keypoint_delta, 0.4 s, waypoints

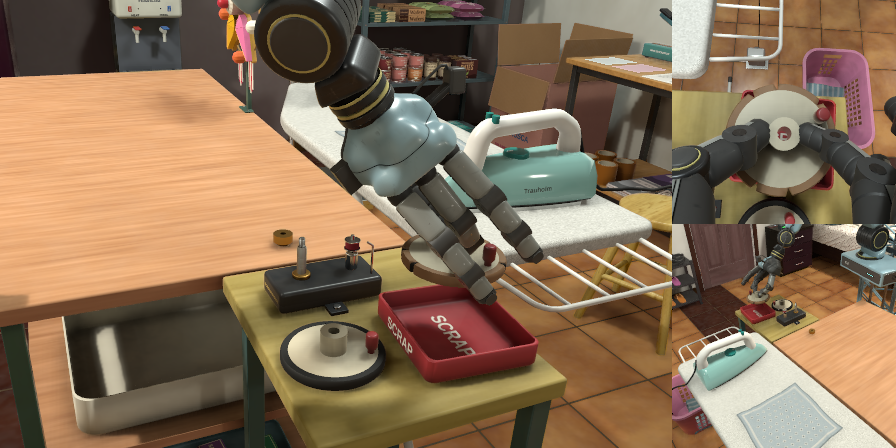R 137 298 654, 57 80 19, 37 -5 -93, 21, tips 0 -23 175, 30 95 176, 0 21 177, -30 94 176. Camera 432, 2 41 91, 100 -4 0

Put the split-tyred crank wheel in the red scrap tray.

R508548493504497491494499519t500523490i500500500m500463481r500500499
